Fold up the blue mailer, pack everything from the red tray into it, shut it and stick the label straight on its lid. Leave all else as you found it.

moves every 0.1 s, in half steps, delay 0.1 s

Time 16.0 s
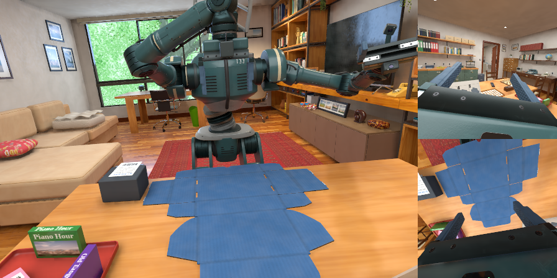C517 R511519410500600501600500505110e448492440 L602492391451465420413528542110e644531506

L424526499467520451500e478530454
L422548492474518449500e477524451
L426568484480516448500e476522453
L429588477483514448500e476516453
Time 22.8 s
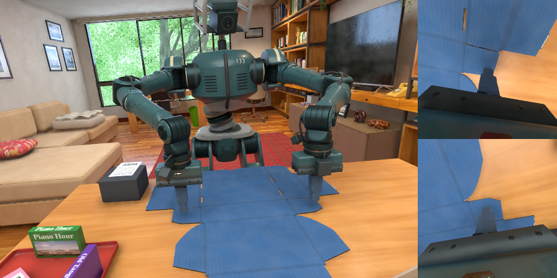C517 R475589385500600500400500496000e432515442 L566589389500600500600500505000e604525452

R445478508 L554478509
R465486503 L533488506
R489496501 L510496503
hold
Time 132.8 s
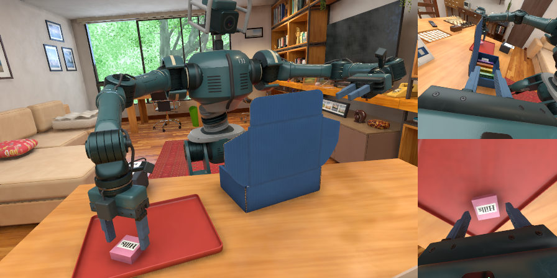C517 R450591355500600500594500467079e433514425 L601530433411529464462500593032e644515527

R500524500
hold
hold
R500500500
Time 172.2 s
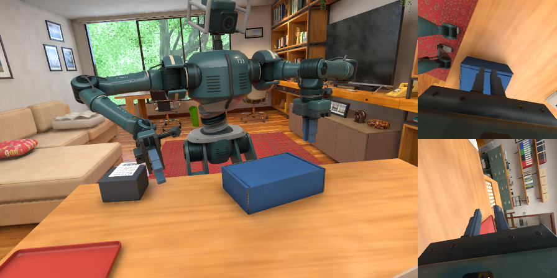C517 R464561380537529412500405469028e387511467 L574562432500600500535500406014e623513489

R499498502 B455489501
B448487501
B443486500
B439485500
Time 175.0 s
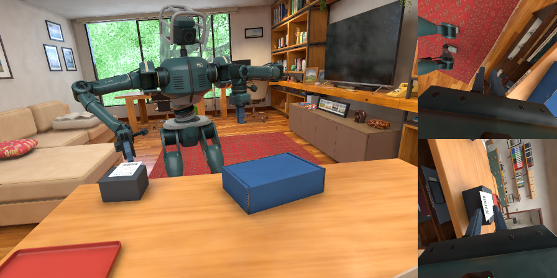C517 R421575450538520410500402479025e349517530 L530562505500600500536500407014e580513561

R511506470500500500500
R510502477
R506502487
R502502494
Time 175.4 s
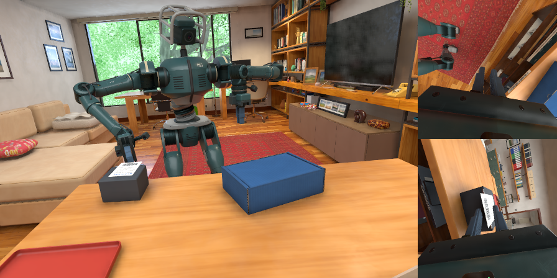C517 R423577444538519409500402479025e353519525 L530562505500600500536500407014e580513561

hold
R500500500
R500500500500500500475
hold
hold
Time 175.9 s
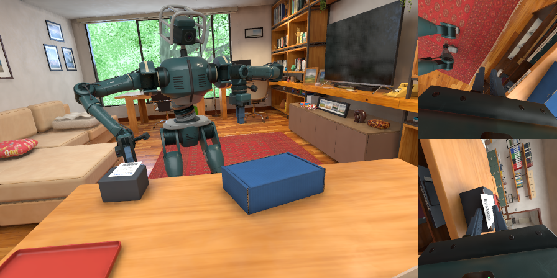C517 R423577444538519409500402479015e353519525 L530562505500600500536500407014e580513561

hold
hold
hold
R500502500
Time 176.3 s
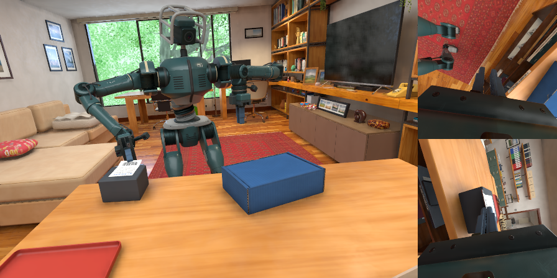C517 R423577444538519409500402480000e353519525 L530562506500600500536500407014e580513561

R499490502
R499474502
R499462502503500500500
R500454503
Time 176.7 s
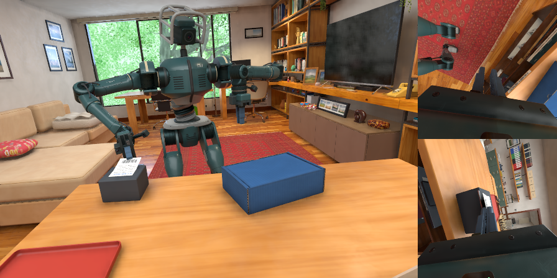C517 R423572444538520410500402479000e351517527 L530562505500600500536500407014e580513561

R500446500504500501500
R501440498507500501500
R498440499507500501500
R500450500507500501500
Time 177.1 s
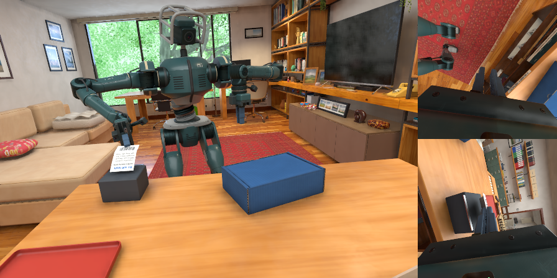C517 R423559444537524410500403474000e347512531 L530562505500600500536500407014e580513561

R500472500
hold
hold
hold
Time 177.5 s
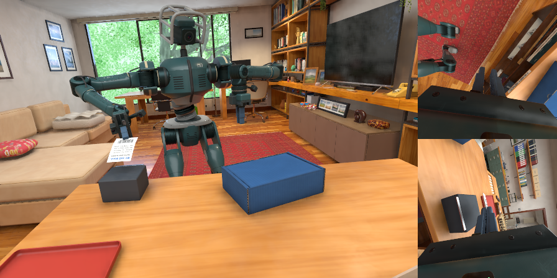C517 R423556444538526411500404472000e347511533 L530562505500600500536500407014e580513561

B504500500
B514500500
B527500500
B540499500
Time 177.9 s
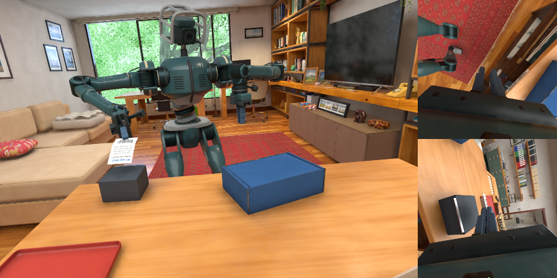C517 R425555439538525411500404473000e348511527 L532562500500600500536500407014e582513555

B550499500
B556499500
B558499499
B558499499
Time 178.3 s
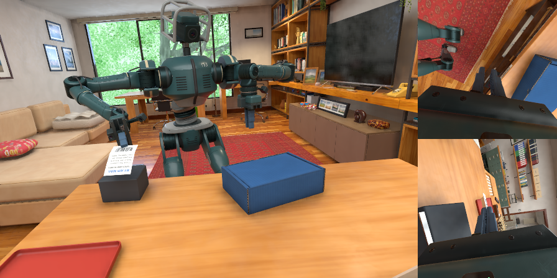C517 R432556416537526411500404472000e355511504 L539562477500600500536500407014e589513532

B552499500
B543499500
B531500500
B518500500
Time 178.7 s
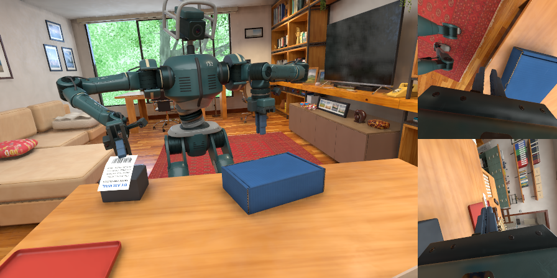C517 R437556398537526411500404472000e360511488 L544562459500600500535500407014e593513516

hold
hold
R525498510500498500500 L501498493 B500500500
R560500514500494500500 L505500478
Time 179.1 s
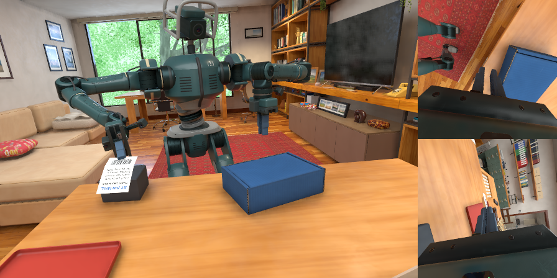C517 R440556396538526411500404473000e362511483 L545562456500600500535500406014e594513512

R586502520502490501500 L509502466
R600500528503490500500 L509500463
R606500530501490498500 L510498462
R610502528502488501500 L509500459
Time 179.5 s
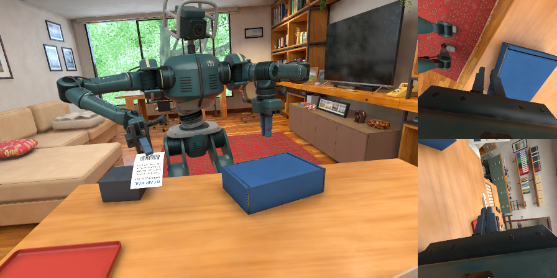C517 R458556401544527414502404471000e368511475 L547562449500600500535500406014e592513509

R610500528502488501500e570496441 L508502461
R609500530501488498500 L510500462
R609500530501488498500 L511500460
R607500529503488500500 L509500459
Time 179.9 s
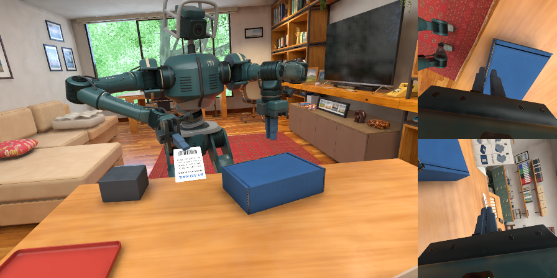C517 R486556408552527419505404471000e388512459 L549562439500600500536500407014e587512503

R606500530502488501500 L508500461
R606502530502488501500 L508500461
R609500530503488500500e598492470 L508500461
R606500530503488500500e598476476 L510502462
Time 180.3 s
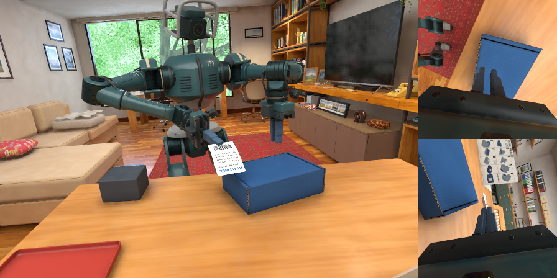C517 R510556414559529425508405470000e408512451 L551562430500600500536500407014e581512499

R606500530502488501500 L510502462
R604500529502488501500 L508500461
R590500525501490498500e581498498 L506500467
R565500521501492498500e564484500 L504500475
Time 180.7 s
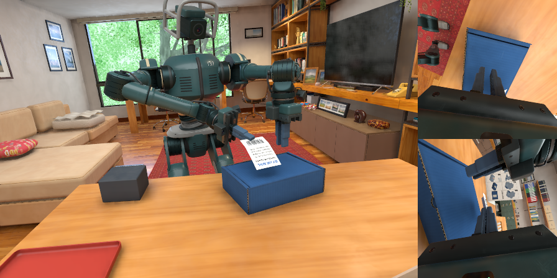C517 R532556420565530430511405470000e428510449 L553562422500600500536500407014e574511494

R534500512e539480503 L503498487
R510498503e514492501 L501500496
R500502500
L500500500
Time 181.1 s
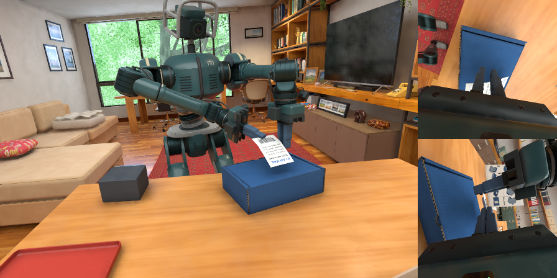C517 R537556422567530432511405470000e433507449 L554562420500600500535500407014e572510493

hold
hold
R490514500
R480528497
R474536497
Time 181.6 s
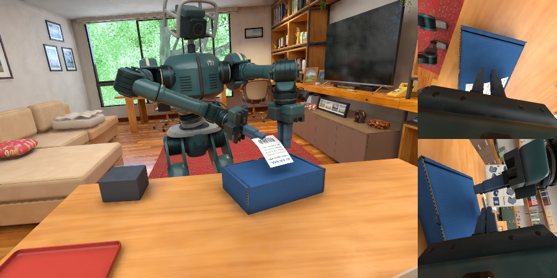C517 R535559422566530432511405469000e431509449 L554562420500600500536500407014e572510493

R476534499 L497500498
R483534502 L477506490
R490532503 L455512482
R493530505500502500500 L443516478
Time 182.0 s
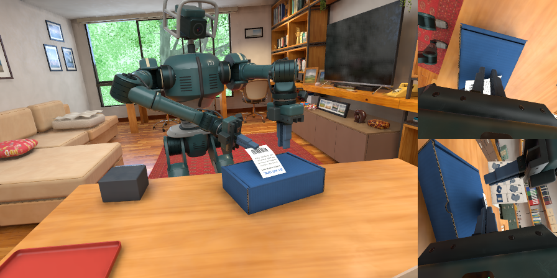C517 R531566422567530432511405470000e429514449 L550563419500600500535500406014e568511491

R497530508 L440518476
R498528509 L448522479
R497526508 L458526485502500501500
R498516506 L476526491
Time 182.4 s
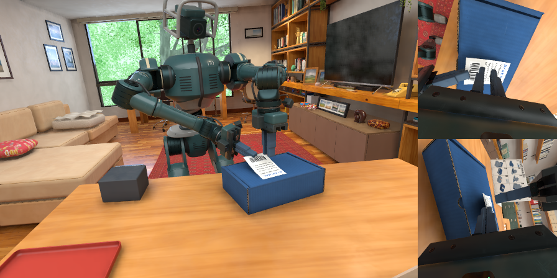C517 R530572423566530431511405470000e429519450 L538567414500600500536500407014e555513486

L491526495502500501500
R500500500 L498526499502500501500
L498528499
L500526500503500500500
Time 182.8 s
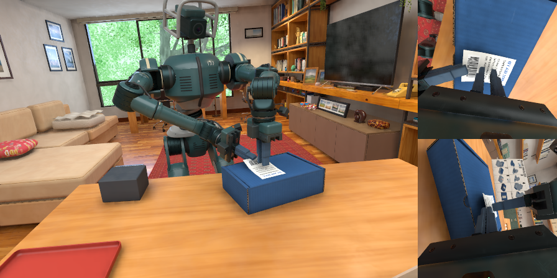C517 R530574424566530431511405470000e429519450 L536573413499600502536502407014e552515486

L500522500
L500518500
hold
hold
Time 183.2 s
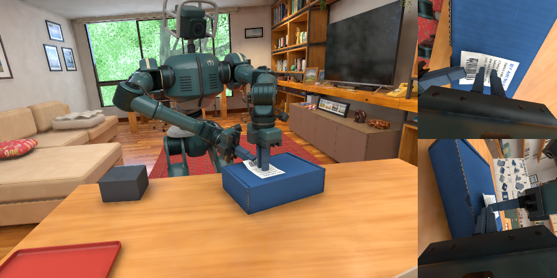C517 R529575424566531431512406469000e429519450 L536576413499600503535503407014e549516485

R502490501498500499514
R500486503498500499512 L502514501497500500500
R493482509 L500514500496500499500
R484492520 L502514501496500499500
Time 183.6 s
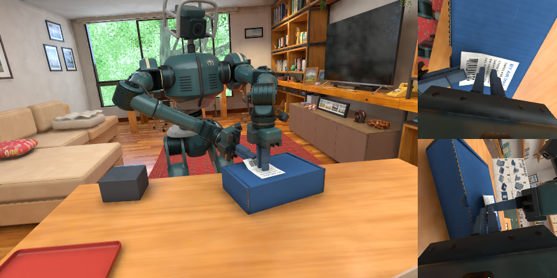C517 R529573423566531431511406469013e429518450 L536576413499600502535502406013e551516486

R479492527 L504514498494500498500
R475494521 L504514498496500499500
R472492519 L503514500496500499500
R463488514500500500511 L503514500496500499500
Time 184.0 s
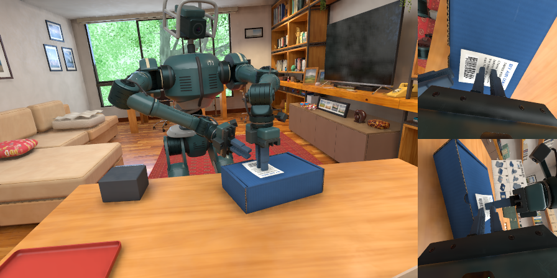C517 R525570429566530431511405469013e424516449 L536576413500600498535498406014e555517487

R446480501 L504514501496500499500
R429474487500500500517 L504512501
R418470481 L506504499503500500500
R415468481500500500508 L506494499509500502500
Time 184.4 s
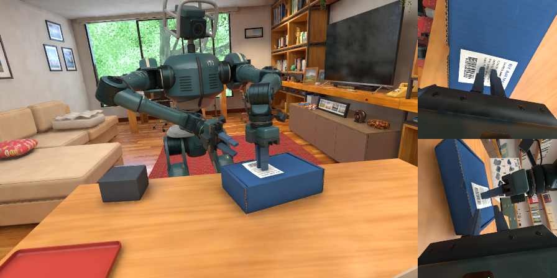C517 R511565429566530431511405470034e408511451 L536576413501600496535496406014e556517487

R426470484 L503490500
R445478489 L499488502503500500536
R471488492 L500494500503500500500
L501502498503500502500
